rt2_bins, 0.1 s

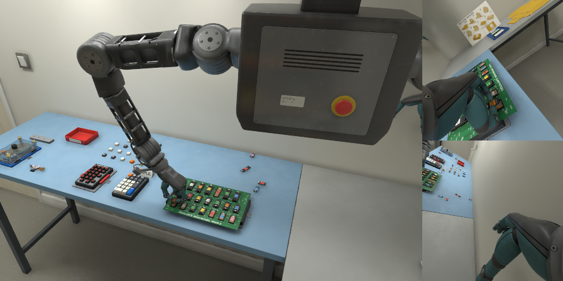R 353 -381 308, 1 -1 -100, 64 77 0, 96, tips 15 -12 123, 21 106 124, 4 106 125, -13 107 122. L 68 390 31, 0 0 -100, 11 99 0, 4, tips 17 -33 106, 19 -60 108, 6 -44 66, -10 -42 59. Base. Camera -721 81 803, 83 19 -52, 23 -97 1

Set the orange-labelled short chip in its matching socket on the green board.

0 128 128 128 128 128 128 0 128 128 128 128 128 128 128 128 128 128 128 128 128 128 126 128 128 129 254 128 128 128 128 128 128 128 128 128 128 128 128 128 128 128
